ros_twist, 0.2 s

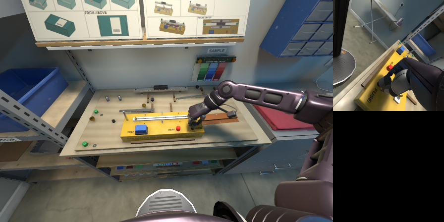R 412 -155 117, 0 -1 -100, -8 100 -1, 10, tips 13 23 104, 13 55 105, 5 37 53, -8 35 47, -18 35 43. Base. Camera 129 -8 542, 66 -4 -75, -7 -100 0

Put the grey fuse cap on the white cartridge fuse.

twist: {linear: {x: 0.004, y: 0.000, z: -0.007}, angular: {x: 0.00, y: 0.00, z: 0.00}}
gripper: {position: 0.000}
thumb: {thumb_x: 0.000, thumb_y: 0.000, thumb_z: 0.000}
index: {index_x: 0.000, index_y: 0.000, index_z: 0.000}
middle: {middle_x: 0.000, middle_y: 0.000, middle_z: 0.000}
ring: {ring_x: 0.000, ring_y: 0.000, ring_z: 0.000}
little: {little_x: 0.000, little_y: 0.000, little_z: 0.000}
cmd_vel: {linear: {x: 0.000, y: 0.000}, angular: {z: 0.00}}
